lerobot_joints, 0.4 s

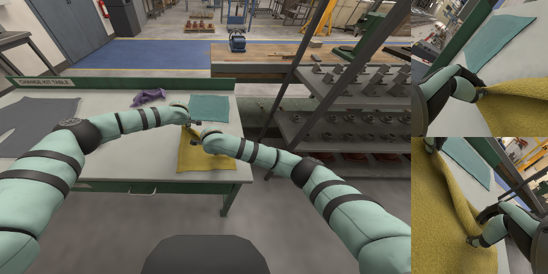R joints 60 24 -59 95 64 -126 136, 518 -54 231, 0 0 -100, 91 -42 0, 40, tips 12 13 104, 18 65 105, 3 66 105. L joints 81 35 -81 73 67 -68 88, 640 90 246, 0 0 -100, -100 0 0, 0, tips 13 -35 103, 18 -46 105, 5 -45 104. Torso joints 244. Base. Head 0 42. Camera 142 0 751, 65 0 -76, 0 -100 0
{"right_j1.pos": 59.8, "right_j2.pos": 24.3, "right_j3.pos": -59.2, "right_j4.pos": 95.4, "right_j5.pos": 64.3, "right_j6.pos": -125.5, "right_j7.pos": 136.2, "right_grip.pos": 49, "right_thumb_x.pos": 12.4, "right_thumb_y.pos": 13.2, "right_thumb_z.pos": 104.2, "right_index_x.pos": 17.7, "right_index_y.pos": 65.3, "right_index_z.pos": 105.0, "right_middle_x.pos": 3.0, "right_middle_y.pos": 65.9, "right_middle_z.pos": 105.0, "left_j1.pos": 80.7, "left_j2.pos": 35.2, "left_j3.pos": -80.6, "left_j4.pos": 73.0, "left_j5.pos": 66.6, "left_j6.pos": -67.5, "left_j7.pos": 88.1, "left_grip.pos": 0, "left_thumb_x.pos": 13.4, "left_thumb_y.pos": -35.1, "left_thumb_z.pos": 103.0, "left_index_x.pos": 18.4, "left_index_y.pos": -45.7, "left_index_z.pos": 104.9, "left_middle_x.pos": 5.5, "left_middle_y.pos": -45.0, "left_middle_z.pos": 104.3, "t1.pos": 244.3, "forward.pos": 0.0, "left.pos": 0.0, "turn_left.pos": 0.0, "pan.pos": 0.1, "tilt.pos": 41.9}

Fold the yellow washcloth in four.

{"right_j1.pos": 59.3, "right_j2.pos": 24.1, "right_j3.pos": -60.0, "right_j4.pos": 94.6, "right_j5.pos": 62.6, "right_j6.pos": -123.7, "right_j7.pos": 135.5, "right_grip.pos": 50, "right_thumb_x.pos": 12.6, "right_thumb_y.pos": 13.3, "right_thumb_z.pos": 104.2, "right_index_x.pos": 17.7, "right_index_y.pos": 65.4, "right_index_z.pos": 104.9, "right_middle_x.pos": 4.0, "right_middle_y.pos": 66.0, "right_middle_z.pos": 104.9, "left_j1.pos": 80.8, "left_j2.pos": 35.1, "left_j3.pos": -80.6, "left_j4.pos": 72.9, "left_j5.pos": 66.7, "left_j6.pos": -67.5, "left_j7.pos": 88.0, "left_grip.pos": 0, "left_thumb_x.pos": 17.8, "left_thumb_y.pos": -66.7, "left_thumb_z.pos": 83.0, "left_index_x.pos": 15.4, "left_index_y.pos": -22.9, "left_index_z.pos": 91.5, "left_middle_x.pos": 4.5, "left_middle_y.pos": -33.6, "left_middle_z.pos": 98.0, "t1.pos": 244.3, "forward.pos": 0.0, "left.pos": 0.0, "turn_left.pos": 0.0, "pan.pos": -0.1, "tilt.pos": 41.9}
